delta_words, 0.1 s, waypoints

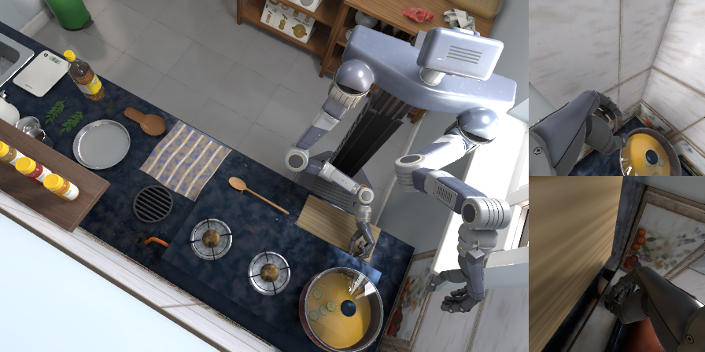R 445 1319 175, -58 37 -73, 80 11 -58, 9, tips 15 36 124, 24 56 125, 6 64 125, -10 41 63, -21 39 57. L 474 812 8, -47 82 -32, -65 -7 76, 35, tips 15 -22 124, 21 -71 126, 4 -72 125, -13 -72 122, -27 -74 109. Base. Camera 1386, 7 93 35, 100 -7 0

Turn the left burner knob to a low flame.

R away 1 tipaway 6 ccw 1 tipleft 11 close 9t506540477i495478490m499478489r500500496l500500497 L right 0 tipaway 0 close 1t500500500i500499499m500500500r500500500l500500500 B500500500
